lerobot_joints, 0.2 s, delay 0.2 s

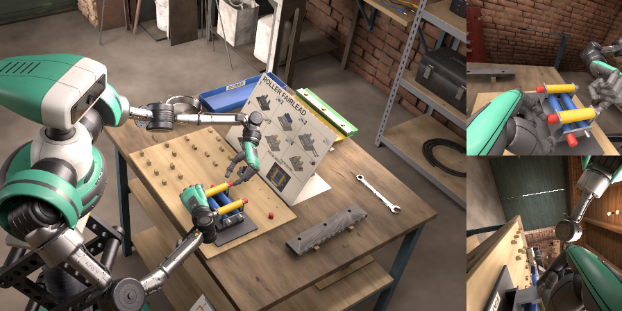R joints 49 18 -70 87 -59 49 58, 364 186 101, 16 78 -61, -74 50 44, 0, tips 21 44 80, 17 47 124, 6 44 75, -10 40 66, -23 39 59. L joints 45 39 -20 51 99 -104 -37, 468 298 102, -58 -48 -66, -64 77 0, 16, tips 15 -26 124, 14 -70 126, 6 -43 74, -10 -40 66, -21 -39 59. Torso joints 299. Base. Camera 497 -1088 1417, -2 75 -66, 99 9 8
{"right_j1.pos": 49.1, "right_j2.pos": 18.3, "right_j3.pos": -70.0, "right_j4.pos": 86.5, "right_j5.pos": -58.6, "right_j6.pos": 49.3, "right_j7.pos": 58.1, "right_grip.pos": 0, "right_thumb_x.pos": 21.2, "right_thumb_y.pos": 43.6, "right_thumb_z.pos": 80.4, "right_index_x.pos": 17.4, "right_index_y.pos": 46.7, "right_index_z.pos": 124.1, "right_middle_x.pos": 5.8, "right_middle_y.pos": 43.6, "right_middle_z.pos": 74.8, "right_ring_x.pos": -9.7, "right_ring_y.pos": 39.8, "right_ring_z.pos": 65.8, "right_little_x.pos": -22.6, "right_little_y.pos": 38.8, "right_little_z.pos": 59.4, "left_j1.pos": 45.3, "left_j2.pos": 39.1, "left_j3.pos": -19.9, "left_j4.pos": 51.2, "left_j5.pos": 99.2, "left_j6.pos": -103.6, "left_j7.pos": -37.0, "left_grip.pos": 16, "left_thumb_x.pos": 14.8, "left_thumb_y.pos": -25.8, "left_thumb_z.pos": 124.2, "left_index_x.pos": 14.3, "left_index_y.pos": -69.9, "left_index_z.pos": 125.6, "left_middle_x.pos": 6.2, "left_middle_y.pos": -43.2, "left_middle_z.pos": 74.0, "left_ring_x.pos": -10.1, "left_ring_y.pos": -39.9, "left_ring_z.pos": 66.4, "left_little_x.pos": -21.0, "left_little_y.pos": -39.5, "left_little_z.pos": 59.4, "t1.pos": 298.7, "forward.pos": 0.0, "left.pos": 0.0, "turn_left.pos": 0.0}

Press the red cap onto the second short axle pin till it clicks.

{"right_j1.pos": 48.8, "right_j2.pos": 18.8, "right_j3.pos": -70.0, "right_j4.pos": 87.3, "right_j5.pos": -58.9, "right_j6.pos": 48.3, "right_j7.pos": 58.0, "right_grip.pos": 0, "right_thumb_x.pos": 21.9, "right_thumb_y.pos": 44.4, "right_thumb_z.pos": 80.5, "right_index_x.pos": 16.7, "right_index_y.pos": 49.3, "right_index_z.pos": 125.0, "right_middle_x.pos": 5.8, "right_middle_y.pos": 43.6, "right_middle_z.pos": 74.8, "right_ring_x.pos": -9.7, "right_ring_y.pos": 39.8, "right_ring_z.pos": 65.7, "right_little_x.pos": -22.6, "right_little_y.pos": 38.8, "right_little_z.pos": 59.3, "left_j1.pos": 49.2, "left_j2.pos": 37.7, "left_j3.pos": -21.4, "left_j4.pos": 45.1, "left_j5.pos": 97.6, "left_j6.pos": -105.5, "left_j7.pos": -40.1, "left_grip.pos": 11, "left_thumb_x.pos": 15.0, "left_thumb_y.pos": -25.7, "left_thumb_z.pos": 124.2, "left_index_x.pos": 15.8, "left_index_y.pos": -61.8, "left_index_z.pos": 124.7, "left_middle_x.pos": 6.2, "left_middle_y.pos": -43.1, "left_middle_z.pos": 73.7, "left_ring_x.pos": -10.1, "left_ring_y.pos": -39.9, "left_ring_z.pos": 66.4, "left_little_x.pos": -21.5, "left_little_y.pos": -39.5, "left_little_z.pos": 58.8, "t1.pos": 298.8, "forward.pos": 0.0, "left.pos": 0.1, "turn_left.pos": 0.0}
